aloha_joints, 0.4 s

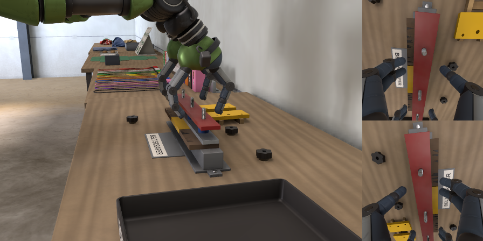R joints -17 -6 97 -14 -53 -159, 481 -118 96, 0 0 -100, -100 -1 0, 65, tips 0 -41 141, 12 41 144, -12 40 143. L joints -29 -1 92 -22 -57 -144, 480 37 98, 0 0 -100, 100 0 0, 67, tips 0 43 143, 12 -41 143, -12 -41 143. Torso joints 834. Base. Camera 307 -892 280, 16 95 -25, 98 -17 -1
[-0.509, -0.013, 1.611, -0.379, -1.000, -2.521, 0.53, 0.000, 0.043, 0.143, 0.012, -0.041, 0.143, -0.012, -0.041, 0.143, -0.303, -0.099, 1.694, -0.240, -0.930, -2.767, 0.51, 0.000, -0.041, 0.141, 0.012, 0.041, 0.144, -0.012, 0.040, 0.143, 0.834, 0.000, 0.000, 0.000]

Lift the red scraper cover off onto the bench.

[-0.508, -0.007, 1.541, -0.396, -0.940, -2.491, 0.28, 0.000, 0.027, 0.129, 0.012, -0.025, 0.131, -0.012, -0.024, 0.131, -0.305, -0.093, 1.626, -0.254, -0.869, -2.745, 0.28, 0.000, -0.025, 0.130, 0.012, 0.025, 0.131, -0.012, 0.024, 0.131, 0.834, 0.000, 0.000, 0.000]
